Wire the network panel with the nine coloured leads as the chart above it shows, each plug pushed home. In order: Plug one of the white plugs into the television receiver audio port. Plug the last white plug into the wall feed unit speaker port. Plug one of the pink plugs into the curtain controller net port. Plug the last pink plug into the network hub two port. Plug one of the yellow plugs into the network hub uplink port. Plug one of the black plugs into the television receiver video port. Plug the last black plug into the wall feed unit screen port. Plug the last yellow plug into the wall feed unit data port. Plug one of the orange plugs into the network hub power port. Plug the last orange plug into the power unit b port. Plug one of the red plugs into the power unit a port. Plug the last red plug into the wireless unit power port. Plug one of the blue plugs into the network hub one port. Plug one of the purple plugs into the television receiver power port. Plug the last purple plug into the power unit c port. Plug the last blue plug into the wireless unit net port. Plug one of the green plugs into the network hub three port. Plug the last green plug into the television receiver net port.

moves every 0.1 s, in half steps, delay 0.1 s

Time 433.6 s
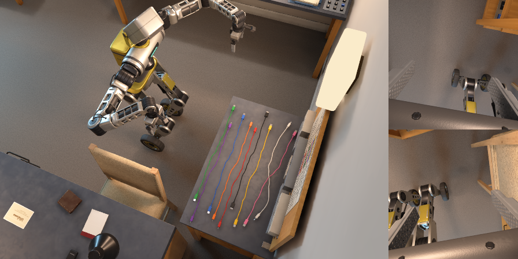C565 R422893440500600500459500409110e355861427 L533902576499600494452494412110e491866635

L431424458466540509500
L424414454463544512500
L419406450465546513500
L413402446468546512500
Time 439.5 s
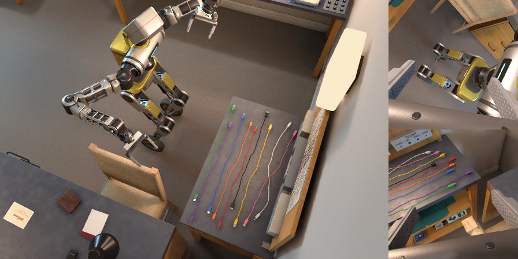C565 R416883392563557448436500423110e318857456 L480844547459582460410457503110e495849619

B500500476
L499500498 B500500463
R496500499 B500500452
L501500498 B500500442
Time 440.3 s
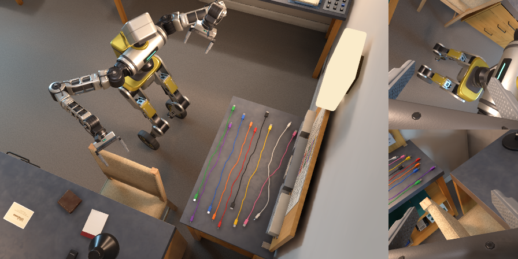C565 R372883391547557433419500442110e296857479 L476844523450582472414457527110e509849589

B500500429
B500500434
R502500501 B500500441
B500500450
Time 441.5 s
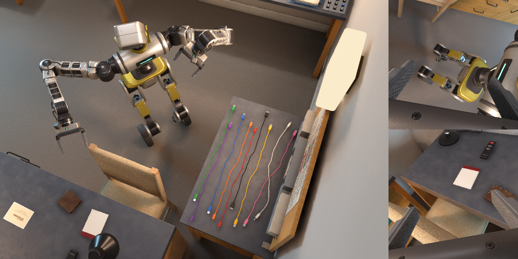C565 R323883401522557421404500473110e281857506 L464843491444582490428457554110e519849540

B554500505
B560500506
B563501506
B564501506
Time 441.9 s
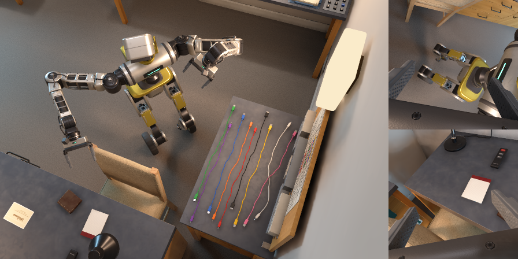C565 R338883378524557421404500471110e295857482 L478843471444582489427457553110e533849520

B562500506
B558500506
B552500506
B545500505
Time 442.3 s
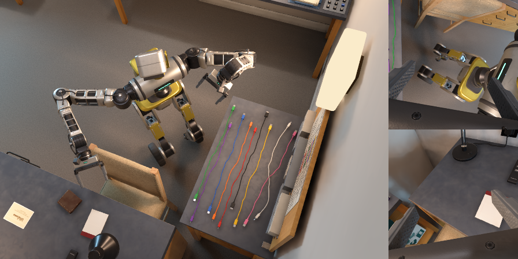C565 R353884356525557422405500470110e307857463 L492844451444582488426457552110e544849504

B535500503
B524501502
B512500501
B502500503
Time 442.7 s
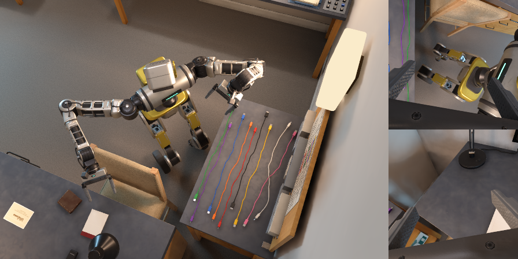C565 R365884341526558422405500469110e317857448 L502844438444582488425457551110e553849492

B499500509
B499500517
B500500526
R502500499 B501500535
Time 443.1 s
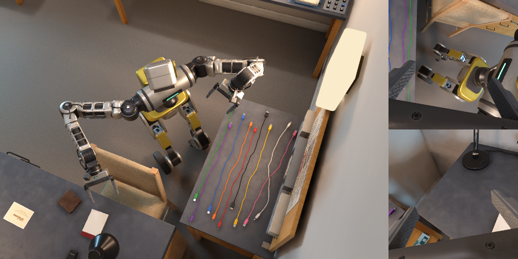C565 R368883340528557423406500466110e318857445 L503843440445582486424457549110e553849495

R502500501 B501500542
L502500501 B500500549
R502500501 B500500556
R502500501 B500500562
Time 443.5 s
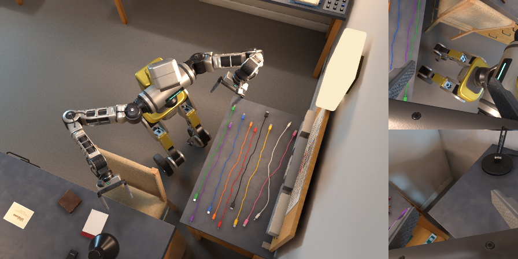C565 R388884333537557427411500454110e324857431 L509844450447582479419457539110e551849511

R502500499 B500500567
B500500572
L499500502 B500500576
B500500578
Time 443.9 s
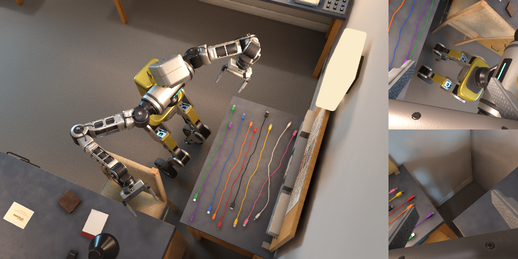C565 R422883328551557436422500437110e339857410 L516843467452582469412457521110e545849535

B500500580
B500500580
B500500580
B500500579
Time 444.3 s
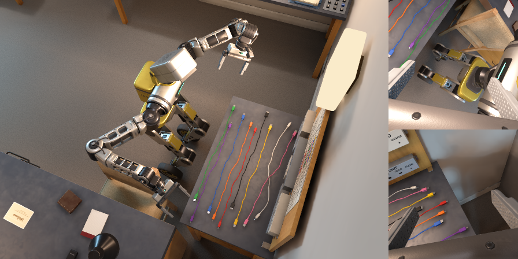C565 R466883332567557453442500418110e368857387 L519843492463582457410457497110e526849568

B500500577
B500500574
B500500571
B500500566
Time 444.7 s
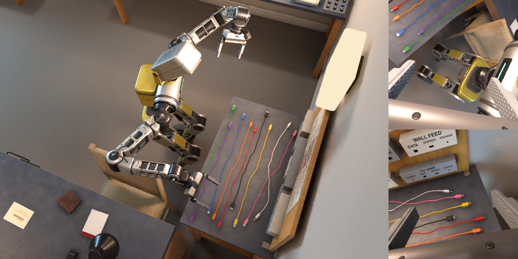C565 R499883343575557468460500408110e387857377 L517843510472582450412457478110e511849584

B500500560
B500500553
R498500499 B500500547
L501500498 B500500540
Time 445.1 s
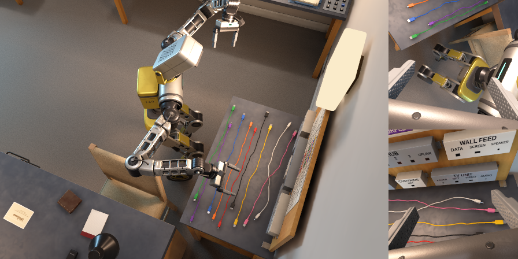C565 R525883359580557482478500402110e409857371 L512843526482582446418457462110e492849597

B500500532
B500500523
R499500498 B500500514
L501500498 B500500506
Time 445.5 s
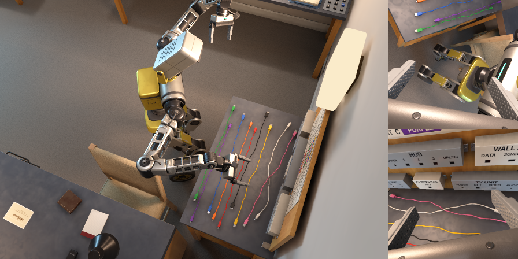C565 R538883369581557490488500401110e422857370 L508843534488582444422457454110e481849603

R499500498
hold
hold
hold
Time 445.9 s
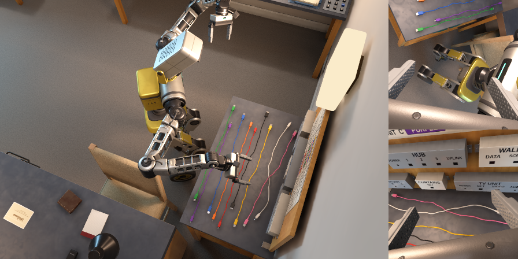C565 R539883370581557491490500401110e422857370 L508843535488582444423457453110e480849604

R495516488499510502460
R491538474500524506460
R484564454503542511460
R478588438506558514473e522504489
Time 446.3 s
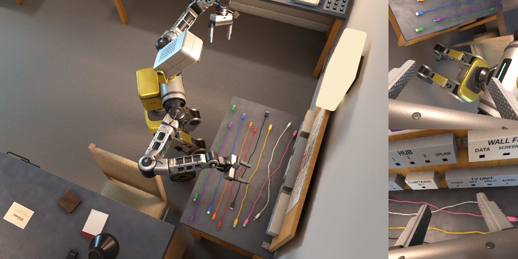C565 R537892364576561478472500404058e424856370 L507843535488582444423457453110e480849604

R474598430506566514500e538516484
R475600428508568515500e551518481
R484598431513568514500e574522479
R497592439515568515500
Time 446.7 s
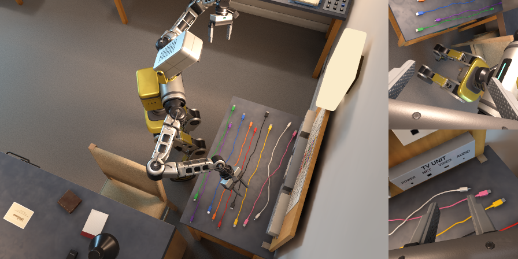C565 R532913349550571451429501430043e435860366 L507843535488582444423457453110e480849604

R516580451518568516500
R534572462525568515500
R547566467528568512500
R548562470529566508500
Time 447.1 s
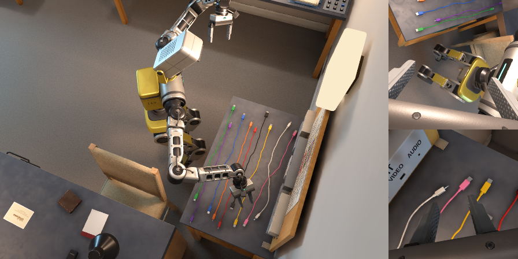C565 R537928340519582446405501468043e453864364 L508844535488582444423457453110e480849604

R544556475528560504500
R542552477527554501500
R534542483521544500500
R524528488513530497500
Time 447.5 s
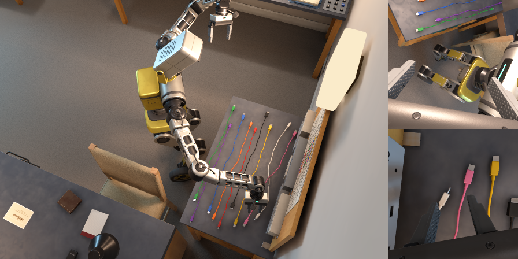C565 R546941334495592461401499512043e478872369 L508843535488582444423457453110e480849604

R514514494507516496500
R505504497503506497500
R502500501
hold
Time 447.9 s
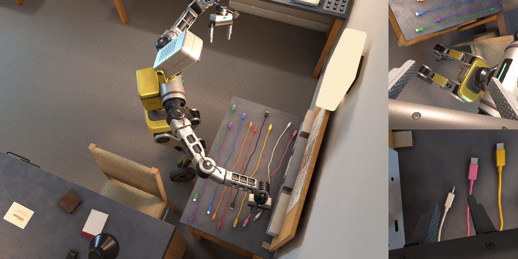C565 R548943333492594467403500523043e486875373 L508843535488582444423457453110e480849604

hold
R502512499489502503500
R504528495475504507500
R508540494466506509500
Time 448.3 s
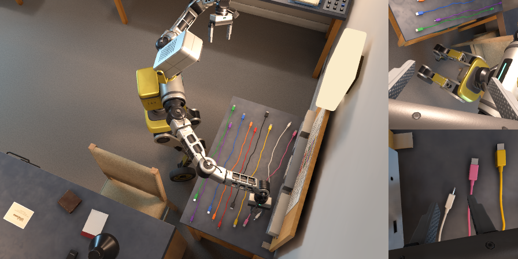C565 R549946332489590458403500524043e489876375 L507843535488582444423457453110e480849604

R510548494462506508500
R509542496473504507500
R507528498489502503500
R502512499
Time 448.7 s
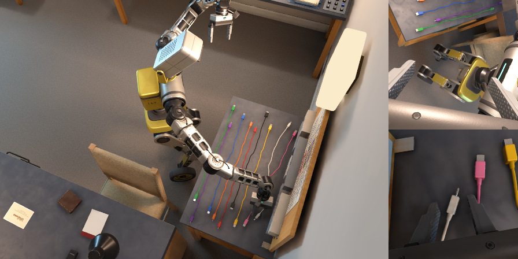C565 R551954331483580443404500528043e495882380 L508844535488582444423457453110e480849604

R500504500498500499460
R500500500500500500460
R502500501500500500469
R502500501500500500500
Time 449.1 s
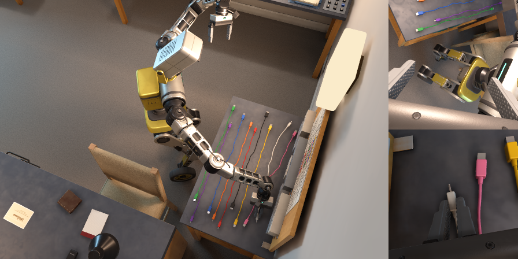C565 R551955331483580442404500528011e497883382 L508843535488582444423457453110e480849604

R500500500
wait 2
R496490501
R487480503502498501500
R466468497506488502500
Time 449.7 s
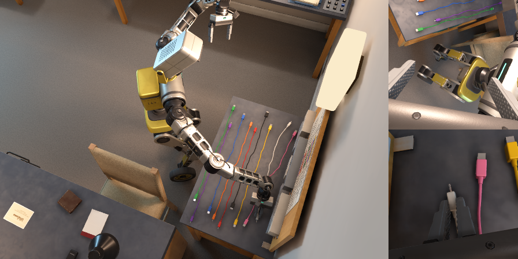C565 R551955331483580442404500528011e496883381 L508844535488582444423457453110e480849604

R439460489509478505500
R415462478514464508500
R400468470520454512500
R386472462520446516500
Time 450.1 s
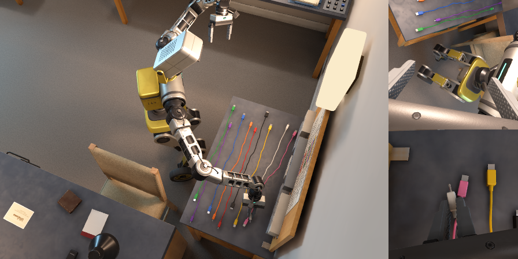C565 R539947329490583445401496511011e478874369 L508843535488582444423457453110e480849604

R381474458521442521500e368454475
R387474460519444522500
R402476466514446518500
R444480476506446510500
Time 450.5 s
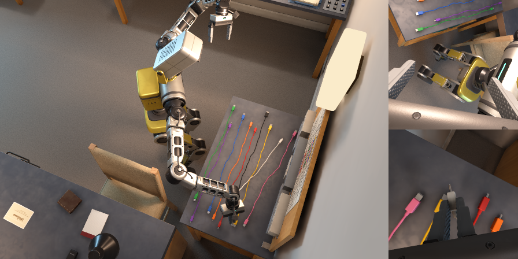C565 R514941321499590456407484468011e450863364 L507844535488582444423457453110e480849604

R494484490500444500500
R552490506497446487500
R595494518496450476500
R617496527498450470500
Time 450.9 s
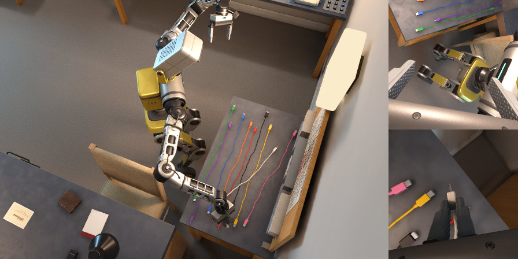C565 R511937318517590460428484433011e440860365 L507843535488582444423457453110e480849604

R621496528500450469500e533526495
R613496519501458473500
R600498507502470480500
R583502492501482488500
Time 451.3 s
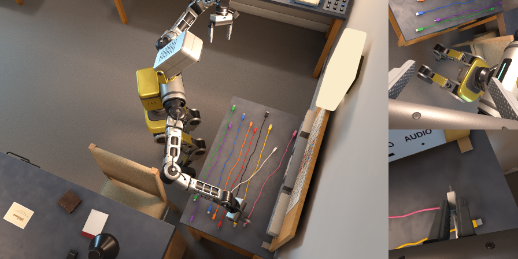C565 R537936324548583471454496411011e448864364 L507843535488582444423457453110e480849604

R568504482502492494500
R546504484
R526502491
R509500496
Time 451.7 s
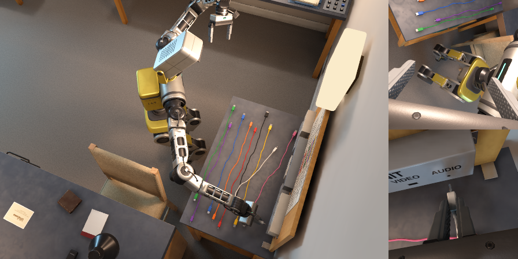C565 R552937321555580477461500408011e461868364 L508843535488582444423457453110e480849604

R502500499
hold
hold
R502500499
R505500497
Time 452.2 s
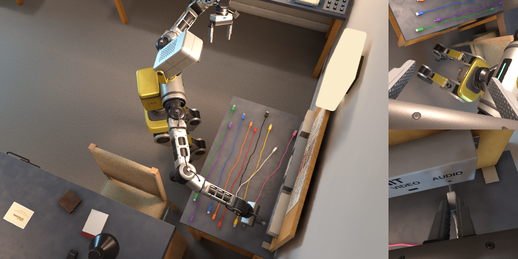C565 R553937320555580476461500408011e463868365 L508843535488582444423457453110e480849604

R512500495
R517500492501500498500
R521500491
R526502491
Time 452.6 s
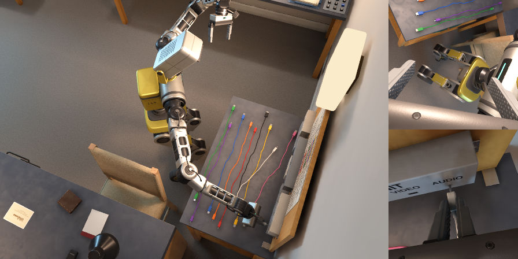C565 R555937319555580477461500408011e465869365 L507843535488582444423457453110e480849604

R526502491
R528502489
R523502492
hold
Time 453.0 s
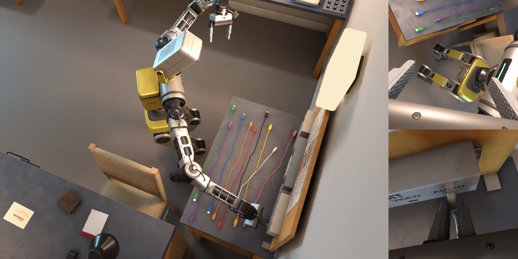C565 R557937318554581478462500408011e470870366 L507843535489582444423457453110e480849604

hold
R512502495
R504502499497500495512
R504502501
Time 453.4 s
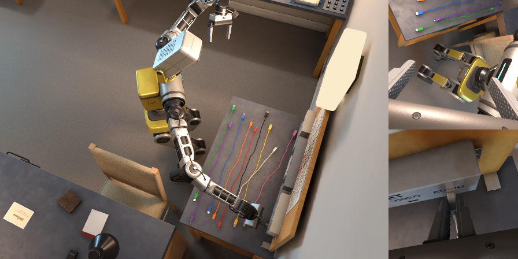C565 R557937318554581478462500408011e470870366 L507843535488582444423457453110e480849604

hold
hold
R494498498
R487488503
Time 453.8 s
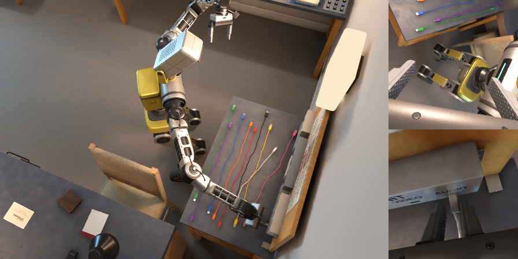C565 R558937318555580477462500408023e469870366 L508843535488582444423457453110e480849604

R481472509501500498503
R464458525504494499500
R449452542509484498500
R441462562515472498500e413492492
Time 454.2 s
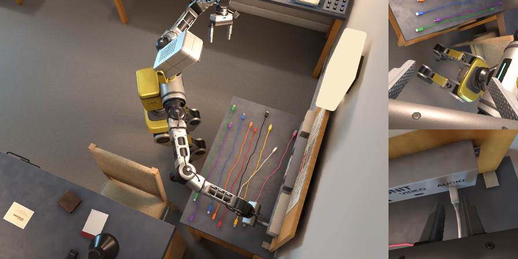C565 R553932321556580479463501407026e461868364 L508843535488582444423457453110e480849604

R446476582519464499500e423500499
R471490602518460501500e456504500
R499500614515456504500e489506501
R522506622512456508500
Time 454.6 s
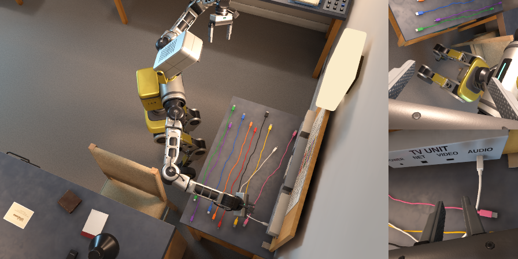C565 R543926338559581502487512402026e445867364 L507843535488582444423457453110e480849603

R535508626510458509500
R541510626506460510500
R541510626504460509500
R540510624504460509500
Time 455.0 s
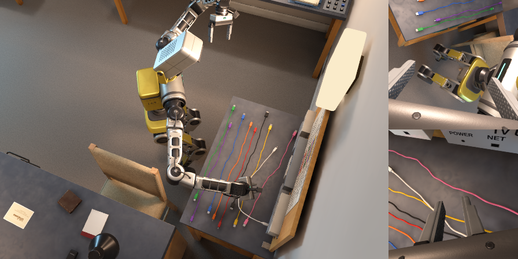C565 R550927365549583525517519403026e453867364 L507843535488582444423457453110e480849603

R542510622502460509500
R548518617496464507500
R553526613490468506500
R559532602484472504500e600504537
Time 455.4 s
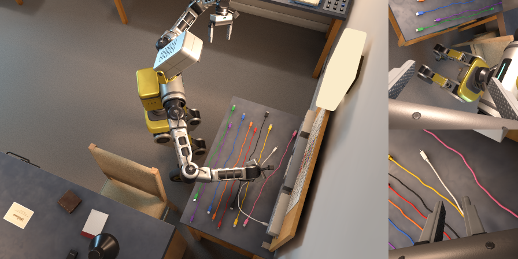C565 R560930392534586538543521412026e471869366 L507843535488582444423457453110e480849603

R561538592479476500500e599502547
R564540591476478497500
R562540588476480495500
R547532567481484495500
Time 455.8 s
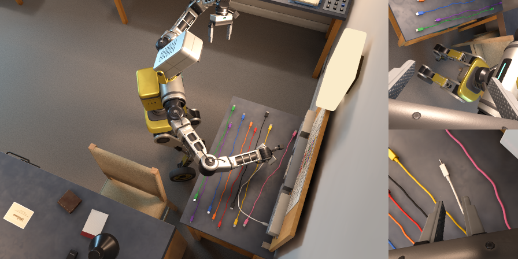C565 R574938414526592530560509420026e493870376 L508844535488582444423457453110e480849603

R530520542488490497500
R515508519494496498500
hold
hold
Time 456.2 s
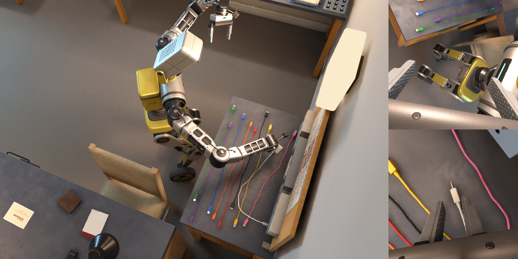C565 R581943424525594523566500425026e503872385 L508843535488582444423457453110e480849603

hold
hold
R504514501509500490500
R505528504518502480500
R505544504524504474500
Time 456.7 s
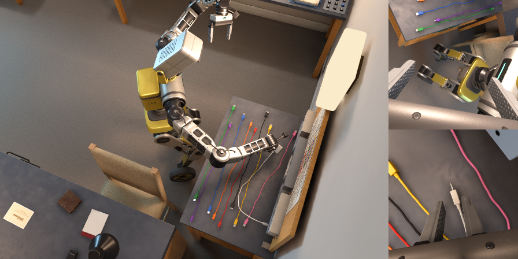C565 R582944425529592525567500425026e502873384 L508843535488582444423457453110e480849603

R507552504527504470500
R506542502518502480500
R502524499507500491500
R499508502
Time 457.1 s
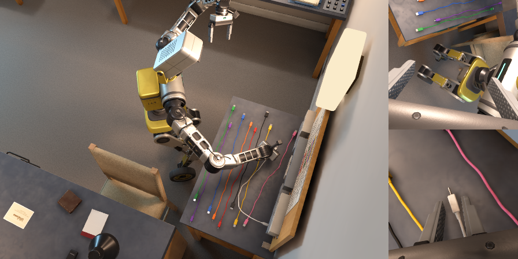C565 R583954425546580539565500424026e497880381 L508843535488582444423457453110e480849603

R498504499500500500474
hold
hold
hold
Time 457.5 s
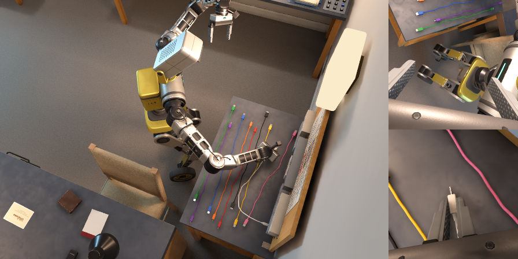C565 R583955425546580539565500424011e497881381 L508843535488582444423457453110e480849603

hold
hold
R495488503
R487476501500502500500
R476458483496508501500e472462473
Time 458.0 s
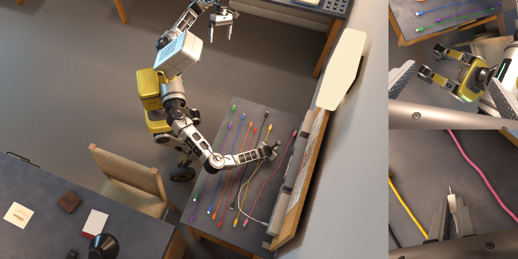C565 R582953425546580539565500424011e496880380 L508844535488582444423457453110e480849603

R464444459491516502500
R459434432487526503500
R453436410484534506500
R454438400481536507500
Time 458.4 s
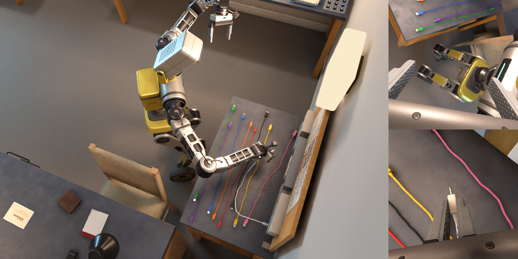C565 R574941414550583525552495415011e487872373 L508843535488582444423457453110e480849603

R455440396484536506500
R456444390490536506500
R459448387497536503500
R462452383502534499500
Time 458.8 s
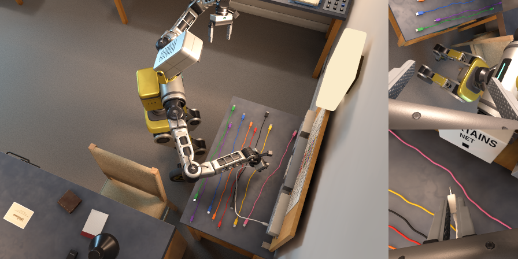C565 R564928391550586503527488405011e471869366 L508843535488582444423457453110e480849603

R463456381505532495500
R464456376508532494500
R463454373506534493500
R463454375506534493500
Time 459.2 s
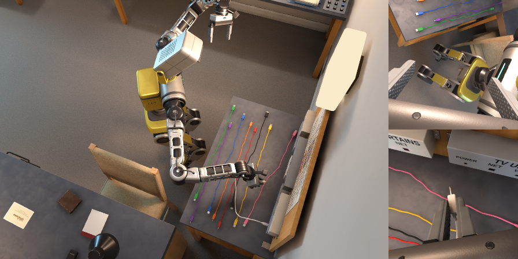C565 R555918364553585494502492400011e456868364 L508843535488582444423457453110e480849603

R463456380506532493500e465508500
R465458382505532491500e472510503
R469458383505532491500e483508501
R475462389502528492500
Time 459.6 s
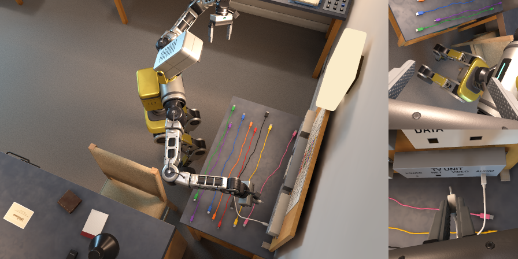C565 R547908337556582485477497403011e447869364 L508843535488582444423457453110e480849603

R488470401502524494500
R515482423501516496500
R534494445499508498500
R536502469498504499500
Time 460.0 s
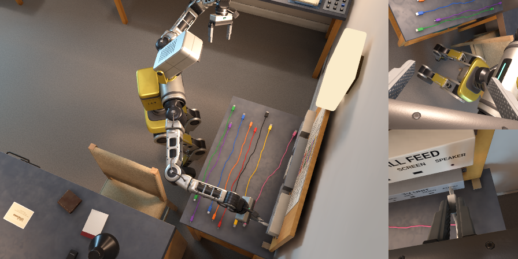C565 R547903316556580478462501407011e454868364 L508844535488582444423457453110e480849604

R528502483
R514500494
R504500499
hold
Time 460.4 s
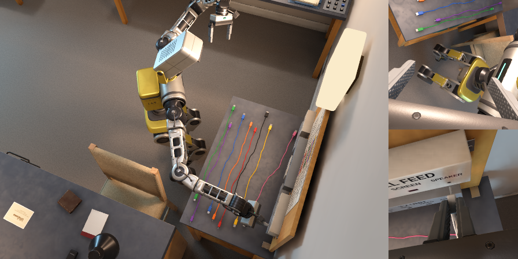C565 R551903314556580477461500408011e459868364 L508843535488582444423457453110e480849604

hold
R504502501
R507502498
R512502495
R516500494
